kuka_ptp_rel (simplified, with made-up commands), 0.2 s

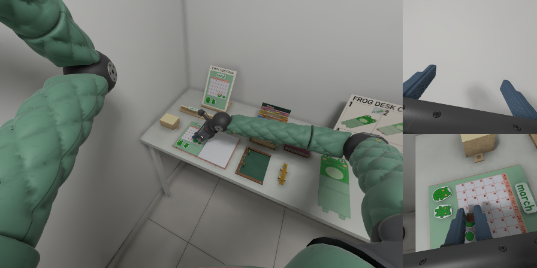R joints 48 47 -72 106 -127 44 9, 765 -123 46, 41 50 -76, 77 -64 0, 15. L joints 84 -8 2 134 -53 -90 107, 472 376 999, 59 74 32, 73 -30 -62, 110. Torso joints 791. Base. Head -12 47. Camera 142 -20 749, 66 -14 -74, -21 -98 0

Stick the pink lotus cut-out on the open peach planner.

R: PTP_REL {A1 -0.14, A2 -0.17, A3 -0.23, A4 -0.58, A5 0.48, A6 -0.57, A7 -0.96}
R: GRIP(13.2)
